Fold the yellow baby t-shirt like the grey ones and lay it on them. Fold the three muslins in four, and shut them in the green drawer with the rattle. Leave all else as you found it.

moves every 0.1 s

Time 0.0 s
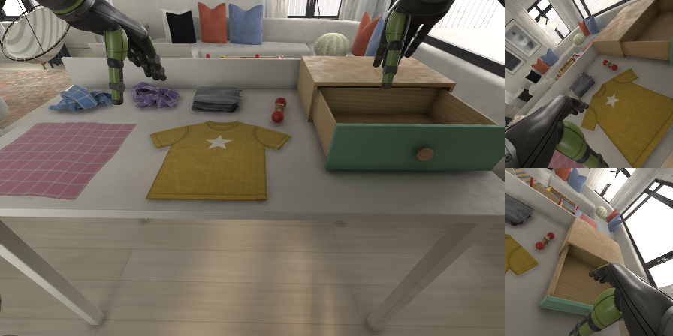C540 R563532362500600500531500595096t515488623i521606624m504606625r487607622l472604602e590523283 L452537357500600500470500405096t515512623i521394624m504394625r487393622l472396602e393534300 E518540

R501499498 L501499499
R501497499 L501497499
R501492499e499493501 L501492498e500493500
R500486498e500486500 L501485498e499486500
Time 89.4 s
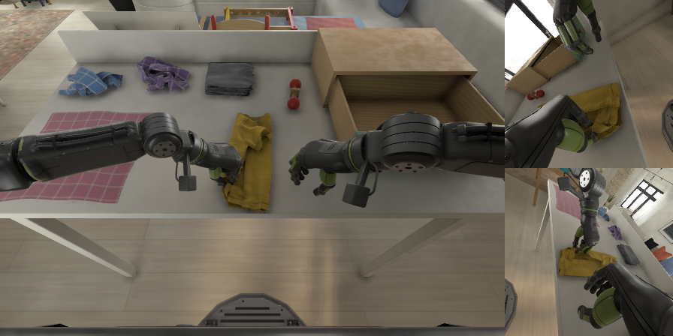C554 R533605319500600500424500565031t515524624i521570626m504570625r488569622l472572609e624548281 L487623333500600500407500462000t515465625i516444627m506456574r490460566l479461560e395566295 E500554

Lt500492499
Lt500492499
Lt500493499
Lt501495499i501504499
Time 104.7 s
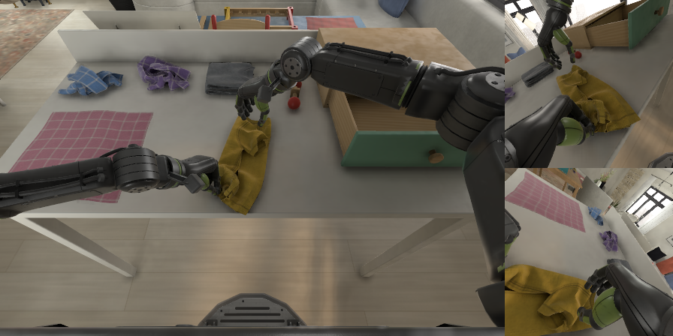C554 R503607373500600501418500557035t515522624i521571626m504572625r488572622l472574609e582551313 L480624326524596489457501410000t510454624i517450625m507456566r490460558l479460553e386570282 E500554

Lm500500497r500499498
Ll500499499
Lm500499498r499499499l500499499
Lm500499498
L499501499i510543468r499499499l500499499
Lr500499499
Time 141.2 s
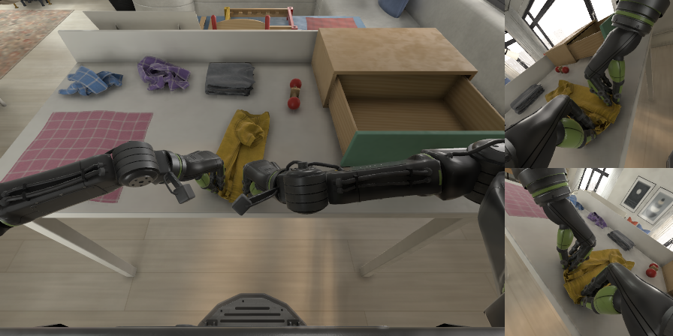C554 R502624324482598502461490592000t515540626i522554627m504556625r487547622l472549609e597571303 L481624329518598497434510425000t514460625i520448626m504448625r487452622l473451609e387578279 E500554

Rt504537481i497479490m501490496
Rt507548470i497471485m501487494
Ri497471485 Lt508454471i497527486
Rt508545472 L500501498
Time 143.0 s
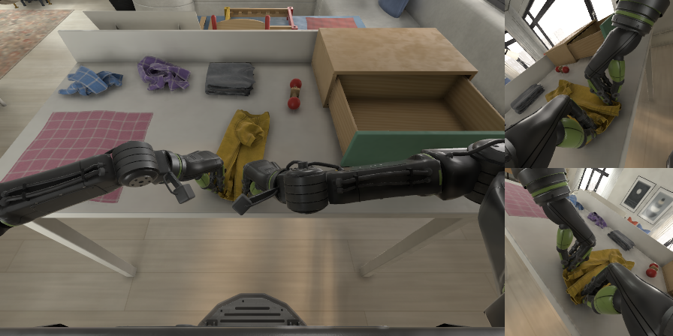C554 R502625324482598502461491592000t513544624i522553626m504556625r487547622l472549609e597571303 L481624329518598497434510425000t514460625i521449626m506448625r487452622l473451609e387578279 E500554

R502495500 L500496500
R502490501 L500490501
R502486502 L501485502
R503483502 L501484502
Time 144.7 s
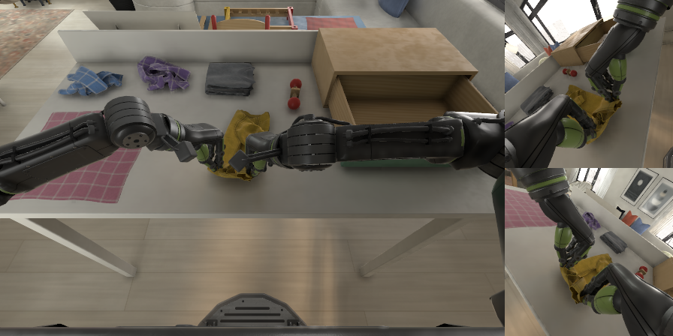C554 R504609330485599497464497593000t513544624i522553626m504557625r487547622l472549609e597558306 L481608335514599493437504423000t514460625i521450626m506448625r488453622l473451609e391571288 E500554

R503484515498501499500 L503484515
R503485516 L503485516
R504487517 L503486518
R504488518 L504488519
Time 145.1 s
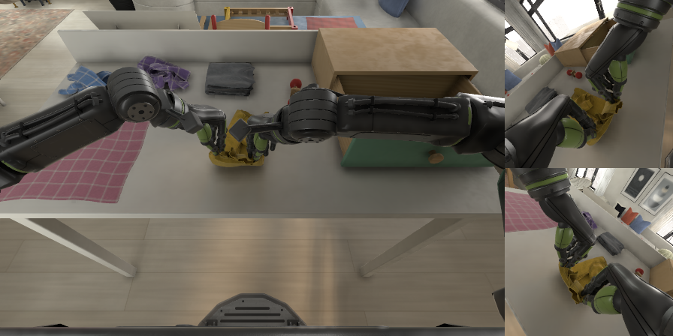C554 R505602338486599495466500594000t513544624i522553626m504557625r487547622l472549609e597554306 L482601343513599491438501421000t514459625i521450626m506448625r488453622l473451609e395569293 E500554

R503490516 L504491515
R502493511 L502494511
R502496505 L501496505
hold
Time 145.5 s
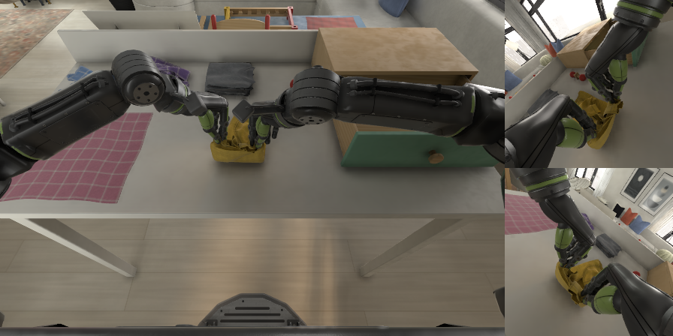C554 R506599343486599495466500594000t513544624i522553626m504557625r487547622l472549609e596553306 L483599348513599491438501421000t514459625i521450626m506448625r488453622l473451609e397568295 E500554

hold
R500499499 L500499499
hold
hold
R500500499
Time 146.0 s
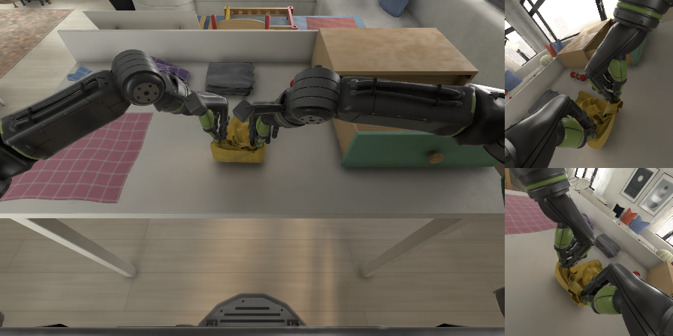C554 R506599344486599495466500594000t513544624i522553626m504557625r487547622l472549609e597553306 L483598348513599491438501421000t514459625i521450626m506448625r488453622l473451609e397568295 E500554

L499499499
hold
L500499499
R500499499
hold
B503499500
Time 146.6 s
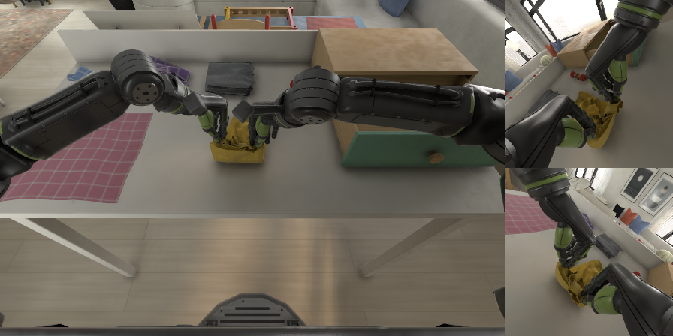C554 R506599344486599495466500594000t513544624i522553626m504557625r487547622l472549609e596553306 L483598348513599491438501421000t514459625i521450626m506448625r488453622l473451609e397568295 E500554

B513498500
L501500500499500501500 B526496500
B537494500
L501502505499500500500 B542493500
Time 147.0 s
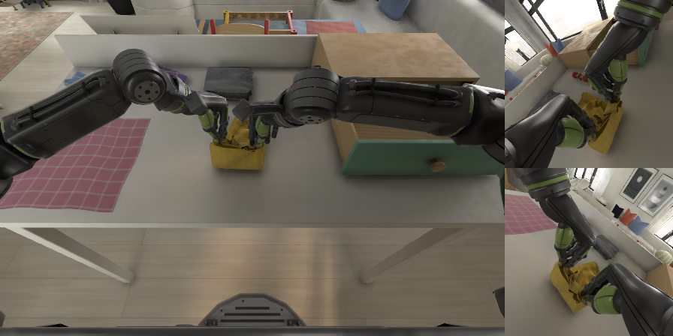C554 R506599345486599496466499594000t513544624i522553626m504557625r487547622l472549609e597553311 L483598349512599491438500421000t514459625i521450626m506448625r488453622l473451609e399568301 E500554

B541494500
B534495500
L500496494 B522496500
hold
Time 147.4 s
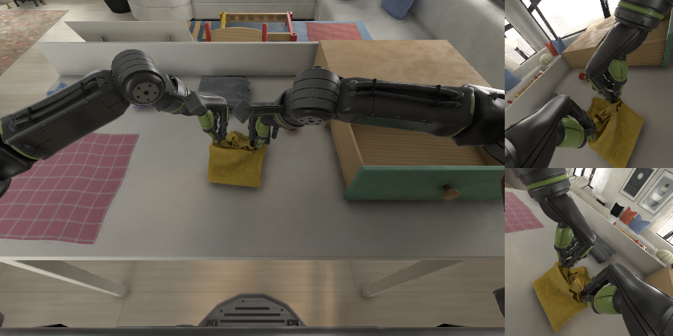C554 R506600342485599494466500594000t513544624i522553626m504557625r487547622l472549609e596553304 L483599347512599489438499421000t514459625i521450626m506448625r488453622l473451609e397567293 E500554

hold
hold
hold
hold
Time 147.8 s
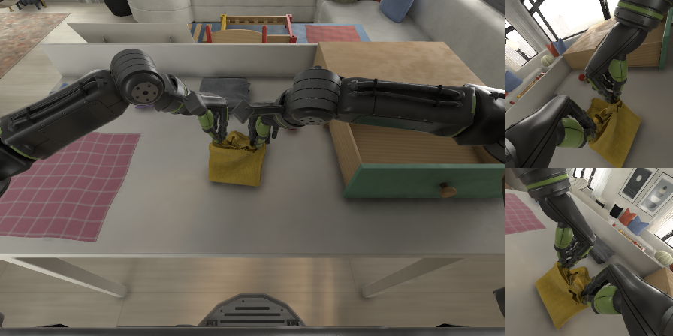C554 R506599344486599496466499594000t513544624i522553626m504557625r487547622l472549609e596553307 L483598348512599491438500421000t514459625i521450626m506448625r488453622l473451609e397568297 E500554

hold
hold
hold
hold
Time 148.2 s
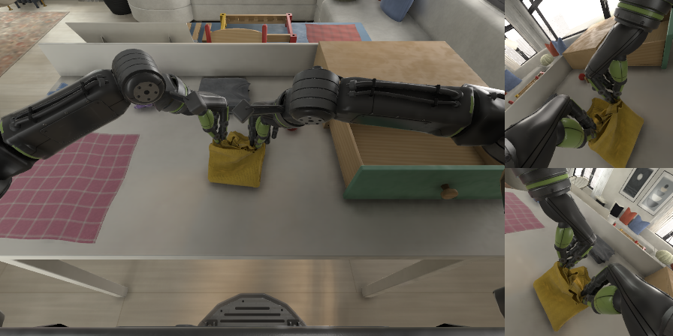C554 R506600343486599495466500594000t513544624i522553626m504557625r487547622l472549609e596553306 L483599348512599490438500421000t514459625i521450626m506448625r488453622l473451609e397568295 E500554

hold
hold
R501501504498500500500 L501501504498500500500
R502503508495500501500 L502502508495500501500
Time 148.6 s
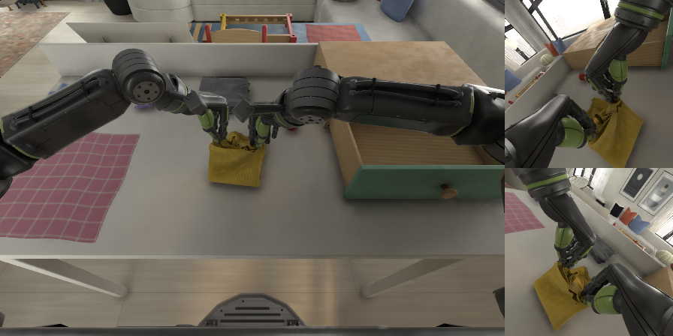C554 R506599344486599495466500594000t513544624i522553626m504557625r487547622l472549609e596553307 L483599348513599490438500421000t514459625i521450626m506448625r488453622l473451609e398568296 E500554

R502505512493500502500 L503505512493500502500
R503506515491500502500 L503507515491500502500
R503508516490500502500 L503508516491500502500
R503509515490500501500 L503508516491500502500
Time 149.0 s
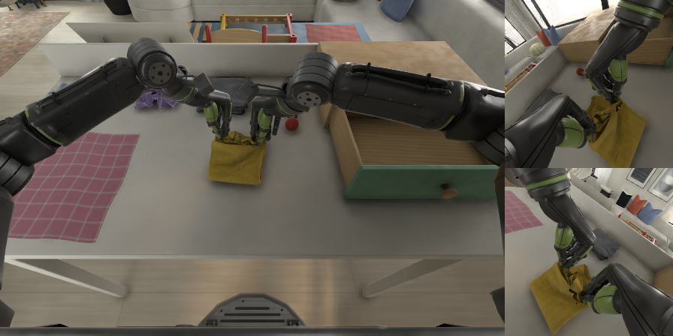C554 R507603350483597481466512593000t513544624i522553626m504557625r487547622l472549609e595554307 L484602355510597477438488422000t514459625i521450626m506448625r488453622l473451609e405567301 E500554

R503509514490500501500 L503509515491500502500
R502509514491500502500 L502509514491500502500
R502510513492500502500 L502510513491500501500
R503511512493501501500 L503511512492499501500
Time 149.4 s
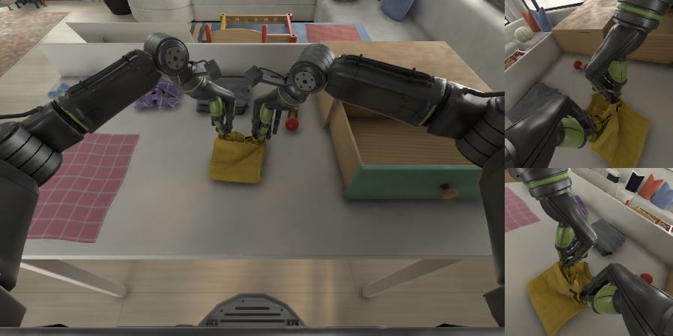C554 R507606355481593469465523591000t513545624i522553626m504557625r487547622l472549609e591557309 L485606360508593464438476425000t514459625i521450626m506448625r488453622l473451609e414567306 E500554

R502512511493501501500 L502512511493499501500
R502514511493500501500 L502512512493500502500m499513493
R502515510492500501500 L502513511493500502500
R502514510493500501500 L502514510494500501500
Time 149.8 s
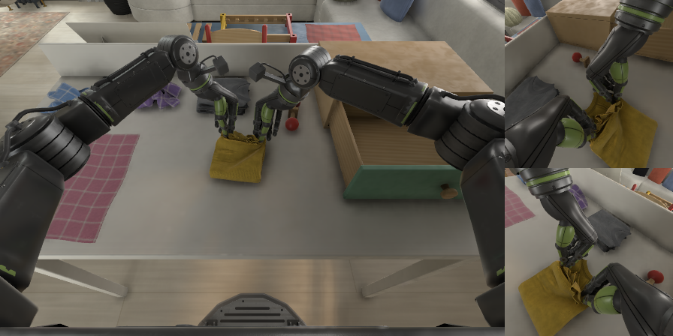C554 R508613361479588457465534587000t513545624i522553626m504557625r487547622l472549609e585561310 L486612366506588452439465428000t513458625i521451625m505447625r488453622l473451609e424567310 E500554

R502511508495500501500 L501512507495500501500
R501508505496500500500 L501507505496500501500
L500502502
R500501499 L500500499t509458473
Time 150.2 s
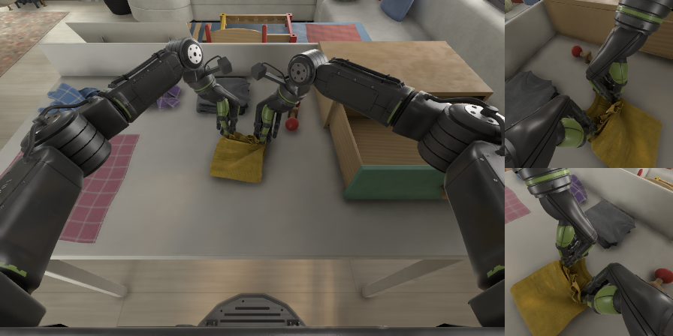C554 R509617363478585451465540585000t513545624i522553626m504557625r487547622l472549609e581563311 L486616368505585447440460431000t513455624i521452625m504445626r488453622l473451609e430567312 E500554

hold
Lt510463475m501518491
hold
hold
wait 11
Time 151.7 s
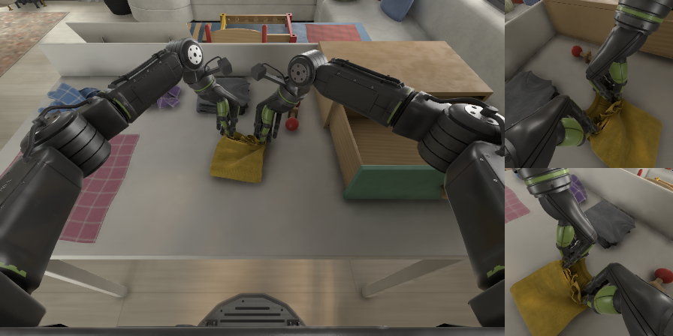C554 R509617363478585452465539585000t513545624i522553626m504557625r487547622l472549609e581563311 L486616368505585447440460431000t512450622i521453625m504442627r488453622l473451609e430567312 E500554

R501500501499500501500 L500500500499500500500
R501501504498500501500 L500501502498500500500
R501502507497500500500 L501502505497500500500
R502503509496500500500 L501503507497500501500
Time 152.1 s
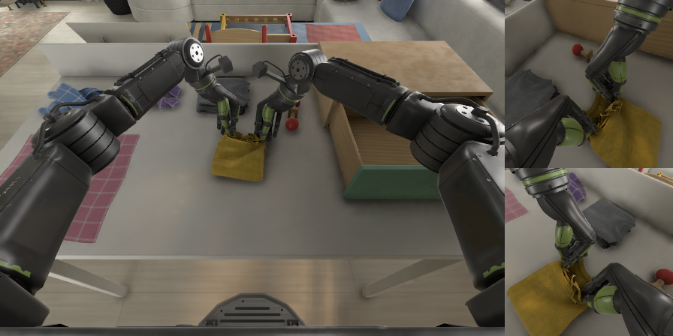C554 R509618366478583449464542583000t513545624i522553626m504557625r487547622l472549609e579564312 L487617370505583444440458432000t512450622i521453625m504443627r488453622l473451609e434567313 E500554

R502504510496500501500 L501503508497500501500
R502504510497500501500 L501503507497500501500
R502503507497500500500 L501502504497500501500
R501501504498500500500 L501501501
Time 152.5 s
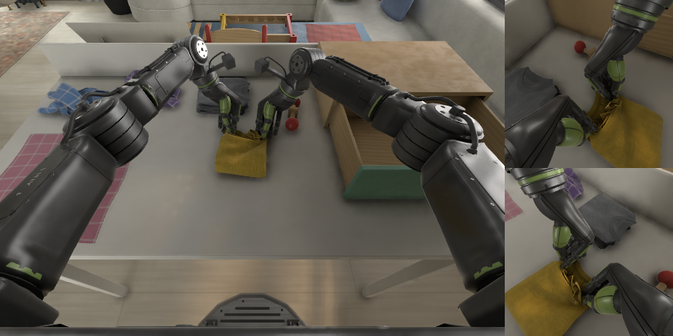C554 R510620370477580444464546581000t513545624i522553626m504557625r487547622l472549609e572564313 L487619373504580440440454434000t512450622i521453625m504443627r488453622l473451609e447563315 E500554

L500499499499500500500
R500499499 L499499498500500500500
hold
hold
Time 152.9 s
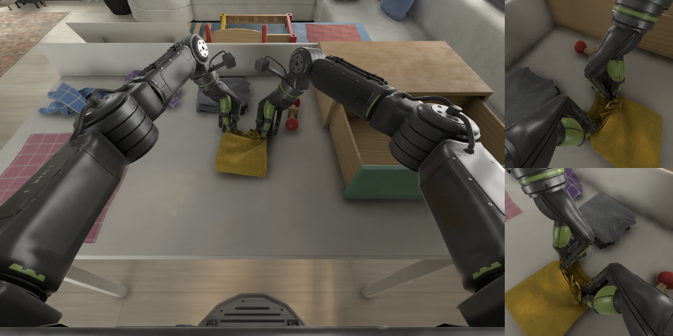C554 R510620370477580444464546581000t513545624i522553626m504557625r487547622l472549609e571565313 L487619374504580440440454434000t512450622i521453625m504443627r488453622l473451609e451561315 E500554

hold
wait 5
R500499500t508538477i497476488m500488494r500502500l500502500 Lt508469480i497519490m500516492r500499500l499498500
R500499502t505518490i498491495m500497497r499509501l499508501 L500498498t506489493i499504497m500506495r499491501l498492501
R500498504t503492499i499508499m500506499r500516500l499515501 Lt504514502i500485502m500495498r500484500l499485501
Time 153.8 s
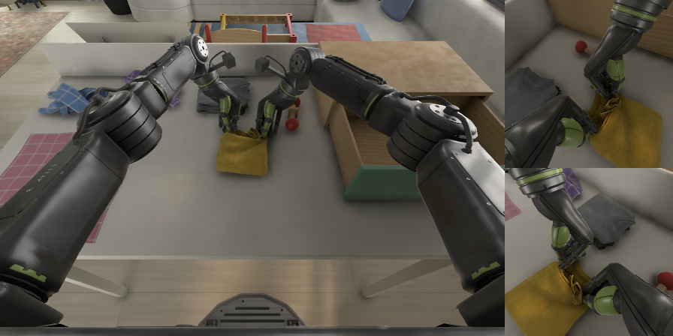C554 R510620371477580444464546581000t512545624i522553626m503557625r487550622l472552610e570564314 L487619374504580440440454434000t511450621i521454624m503442627r487450622l472448610e453561315 E500554

R501498505t503482500i500516500m501510500r500518501l500515500 Lt504524503i501482502m501491498r500483500l500483500
Rt504480501i500514499m500510501r501511500 L499499496t505528505i500481502m501492499l501490499
Rt501486501i500508500m500505501l501507499 Lt504522503i499483500l501494499
Rt500496501i500501500r500501499 Lt501506501i499494500m500499500
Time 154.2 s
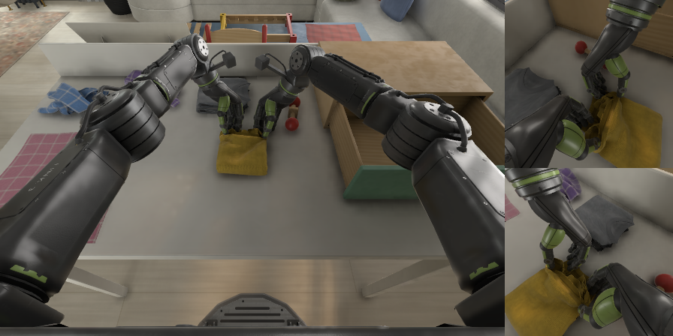C554 R510620373477580444464546581028t515526624i521568625m504567625r488567622l472568609e568564314 L487619374504580440440454434030t516477625i521432625m504432625r487433622l472432609e455560315 E500554

Lt499498500i500499500
hold
Rt500501500i500499500
Li500501500
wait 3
R500489502503500500500 L501489500503500499500
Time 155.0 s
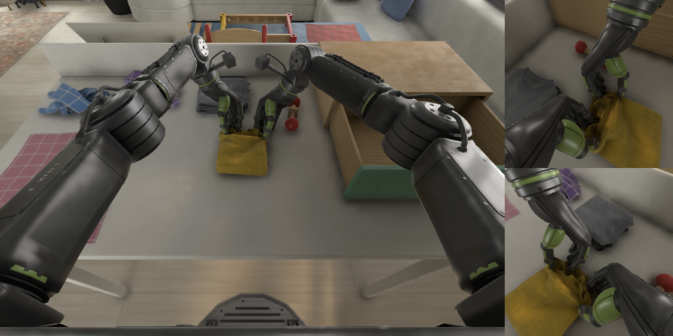C554 R510620373477580444464546581026t515527625i521567625m504567625r487567621l472570609e568564314 L487619374504580440440454434026t515474625i521433625m504433625r487433622l472431609e454560315 E500554

R501478506507500499500 L502479505507500499500
R501468507511500498500e513480501 L501470509511500498500
R501464505513500497500 L502466509514500497500
R502467502513501497500 L500470504513503497500
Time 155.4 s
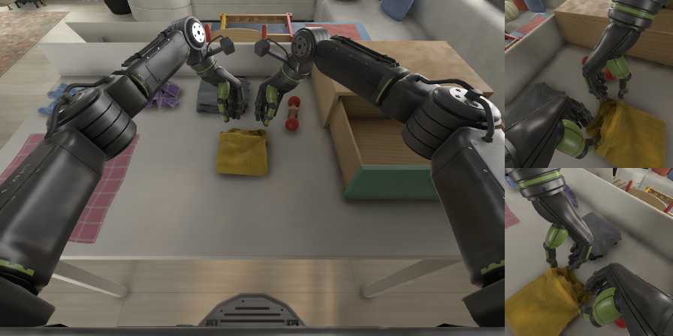C554 R511609376479588456465535587026t515527625i521567625m504567625r487567621l472570609e574557314 L488608379506588453439466428026t515474625i521433625m504433625r487433622l472431609e441560315 E500554

R503474497512501496500 L498479498512507498500e477496499
R504479492510501496500 L495485495511510498500
R505481488508501496500 L491486493510512499500
R506483482508501495500 L486488490509513499500
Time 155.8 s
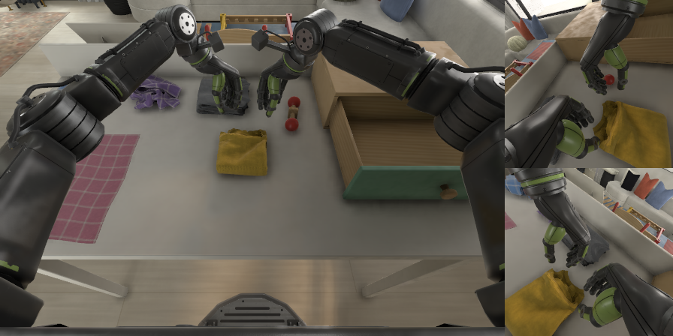C554 R513600374484594471468523592026t515527625i521567625m504567625r487567621l472570609e583551312 L486601378503595467429479433026t515474625i521433625m504433625r487433622l472431609e430559313 E500554

R507484477508501495500 L482489488509512498500
R508484472508501496500 L478490484509512498500
R509486468508501496500 L475491481509512499500
R510488463508501495500 L470492478509512499500
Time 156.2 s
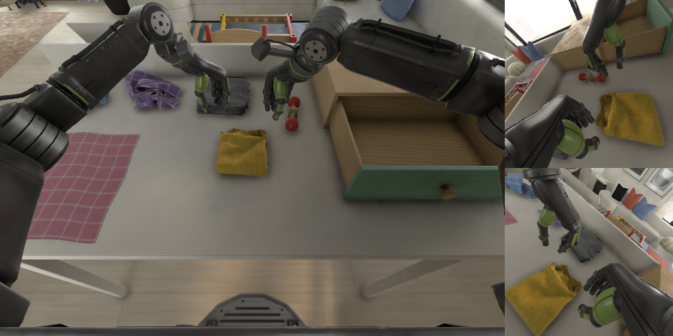C554 R516594364490598483471513595026t515527625i521567625m504567625r487567621l472570609e593546308 L476597373500598481417489445026t515474625i521433625m504433625r487433622l472431609e415562308 E500554

R511491458508501495500e522490487 L467494474509512499500
R512492453508501495500e524491485 L463495469509513499500
R513494449507501495500e520494486 L462496466508512498500
R511496455506501496500e514495489 L467497470507510499500
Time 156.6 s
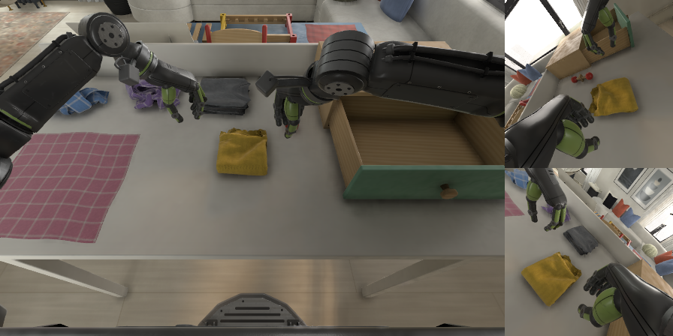C554 R522590345497600496474503596026t515527625i521567625m504567625r487567621l472570609e604543301 L461595361500600495408498460026t515474625i521433625m504433625r487433622l472431609e397565296 E500554

R508499466504501497500e511496492 L475498477505507499500
R505500482 L487499487
L496499496500501500500
hold
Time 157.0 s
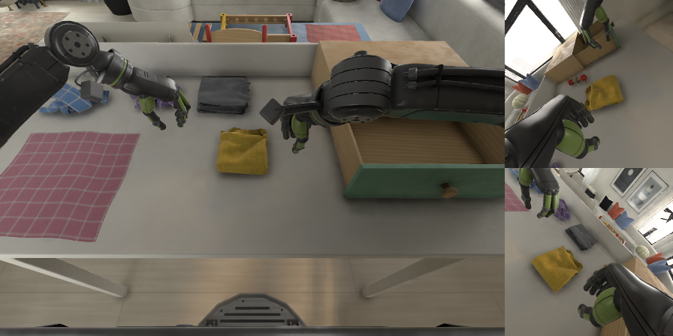C554 R524590337500600500475500597026t515527625i521567625m504567625r487567621l472570609e607541300 L454594356500600501406501466026t515474625i521433625m504433625r487433622l472431609e390565290 E500554

hold
R492501499501502500500t500497500i500504500m500503500r500504500l500503500
R483504500502505499500
R475509502502508498500
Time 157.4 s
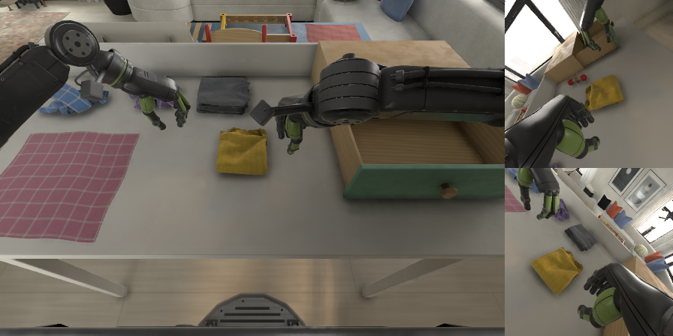C554 R522590337500600501477499597029t515525625i521569625m504569625r487569621l472571609e602541303 L454594356500600500406500466026t515474625i521433625m504433625r487433622l472431609e390565289 E500554

R470513504502511498500
R469516504502512497500
R472517504503512497500
R475519503503512498500
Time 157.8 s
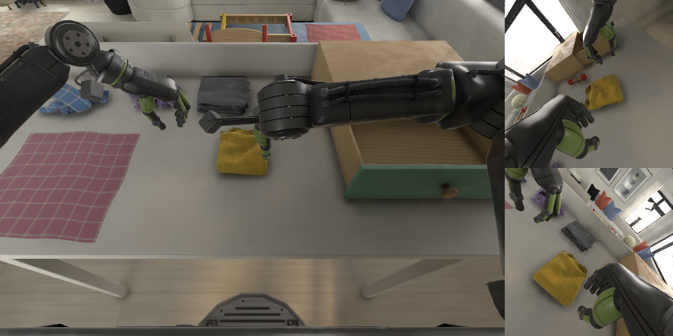C554 R508598339506600504495497600032t515524625i521571625m504570625r487571621l472573609e584544312 L454595356500600500406500466026t515474625i521433625m504433625r487433622l472431609e391565289 E500554

R478520502503512498500e461510512
R482522502502510498500e464509508
R484524503501508498500e470513505 Le500497501
R487528502500506498500
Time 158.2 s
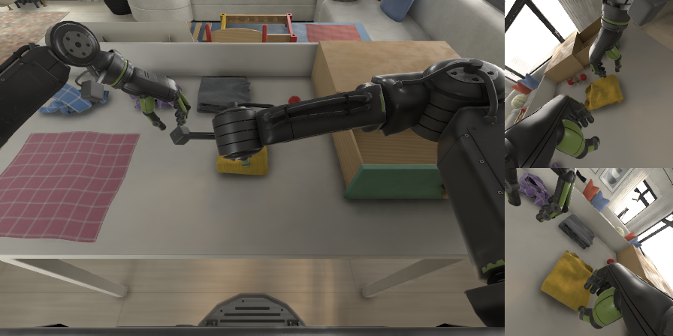C554 R500608341510599505510494599032t515524625i521571625m504570625r487571621l472573609e568550316 L454595355500600500406500466026t515474625i521433625m504433625r487433622l472431609e390564289 E500554

R488527502501505498500
R492525501500504498500
R495517501500503499500 L501499499
R499509500
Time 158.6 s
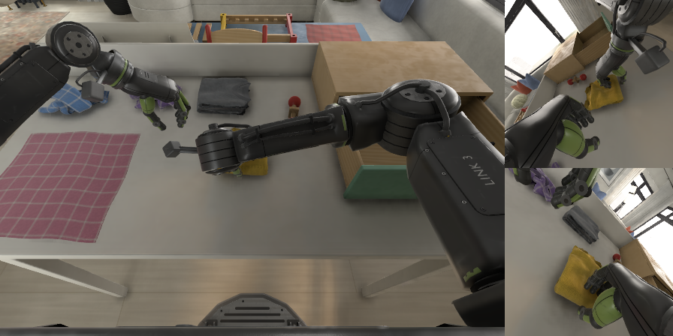C554 R496618342513599505516493598032t515524625i521571625m504570625r487571621l472573609e561557316 L454595356500600500406500466026t515474625i521433625m504433625r487433622l472431609e390564289 E500554

R501502499
hold
hold
hold
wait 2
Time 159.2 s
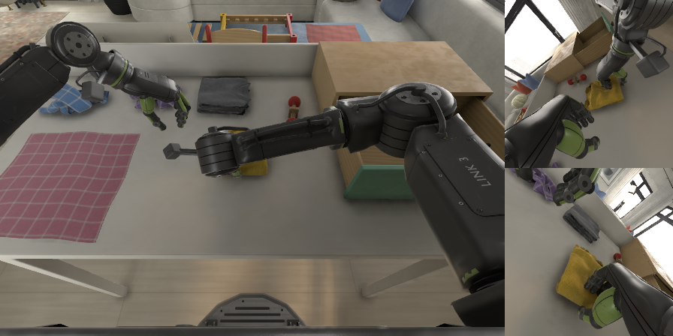C554 R496620342513599505517493598032t515524625i521571625m504570625r487571621l472573609e560557316 L454595356500600500406500466026t515474625i521433625m504433625r487433622l472431609e390564289 E500554

R502498499
hold
hold
hold
R501502500
